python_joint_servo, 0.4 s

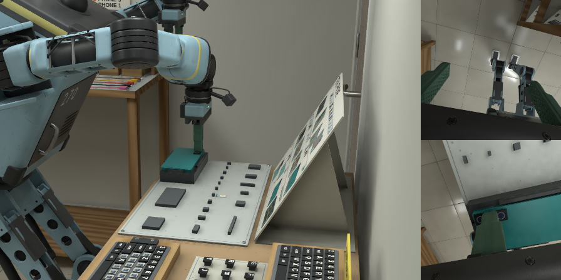R joints 133 20 -112 105 -79 71 81, 459 -59 905, 0 0 -100, -1 -100 0, 0. L joints 140 57 -77 131 122 -105 80, 329 231 1104, 0 0 -100, 0 -100 0, 110. Torso joints 400. Base. Camera 756 -1616 1405, -16 94 -29, 98 17 1
right.servo_j([2.319, 0.352, -1.948, 1.826, -1.386, 1.246, 1.406])
right.gripper.move(0.000)
left.servo_j([2.450, 0.992, -1.345, 2.286, 2.124, -1.830, 1.394])
left.gripper.move(0.110)
torso.move(0.400)
base.move(0.000, 0.000, 0.000)

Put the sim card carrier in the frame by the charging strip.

right.servo_j([2.305, 0.433, -1.917, 1.834, -1.399, 1.285, 0.953])
right.gripper.move(0.020)
left.servo_j([2.450, 0.992, -1.345, 2.285, 2.124, -1.831, 1.394])
